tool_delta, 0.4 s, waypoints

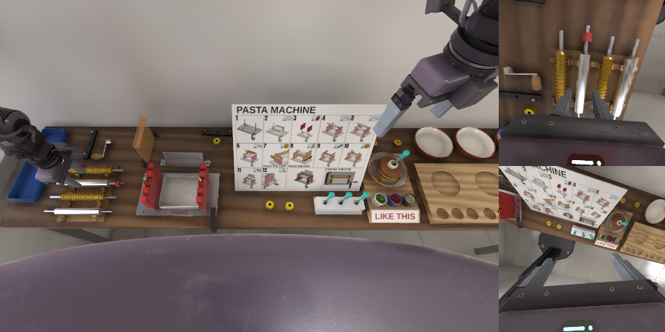R 277 329 258, 0 100 0, 94 0 34, 110. L -541 693 310, 0 100 0, 1 0 -100, 38. Base. Head 0 63. Camera 767, 0 89 45, 100 0 0

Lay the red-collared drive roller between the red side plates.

R500500500500500500500 L501500542501500502500 B500500500
